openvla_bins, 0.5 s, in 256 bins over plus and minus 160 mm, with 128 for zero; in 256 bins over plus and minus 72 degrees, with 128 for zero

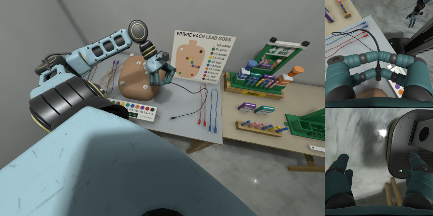R 157 727 665, -3 50 87, -80 -53 28, 112, tips 19 -66 131, 19 66 131, -19 66 131, -19 -66 131. L 24 -101 496, 49 75 44, -68 65 -34, 0, tips 19 4 108, 19 -7 108, -19 -11 107, -19 10 107. Base. Head 40 62. Camera 1439, 0 -47 -88

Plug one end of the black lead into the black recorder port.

128 128 128 128 128 128 255 128 128 128 128 128 128 128 128 128 128 128 128 116 129 156 110 139 70 1 128 128 128 128 128 128 128 128 128 128 128 128 128 128 128 128 128
